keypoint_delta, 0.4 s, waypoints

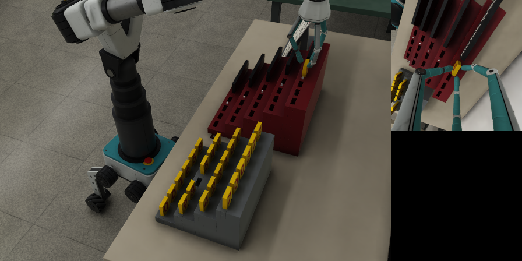R 298 745 1055, 1 100 -1, 92 -1 -40, 27, tips 0 -18 200, 18 10 200, -18 11 200. Base. Camera 1772, -4 70 72, 100 5 0

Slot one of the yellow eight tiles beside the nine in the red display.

R440480440487500506513500494t500491499i505503499m495503500 B500501500
